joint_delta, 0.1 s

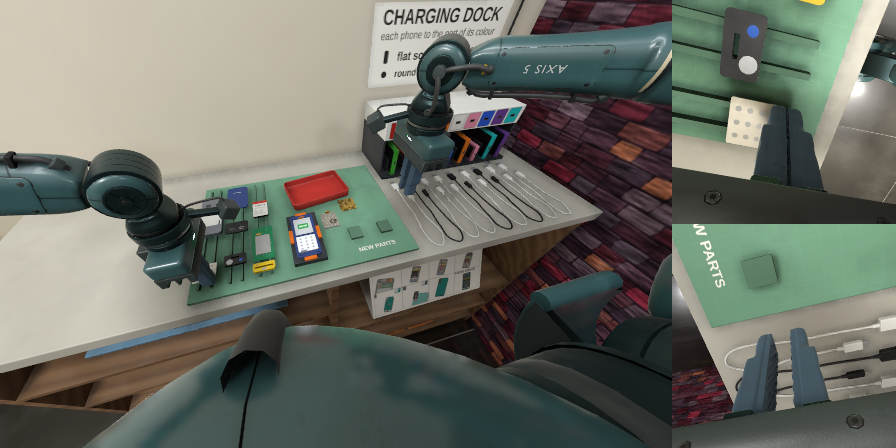R joints 123 55 -118 110 -73 84 -41, 425 -258 107, 1 0 -100, 100 1 1, 12. L joints 116 42 -120 124 100 -69 -14, 362 152 31, -1 -1 -100, -100 -1 1, 0. Torso joints 247. Base. Head -15 47. Camera 106 -20 394, 65 -18 -74, -26 -97 0

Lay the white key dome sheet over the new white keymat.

R500500500499500500499500 L525468525484546485507500 B500500500
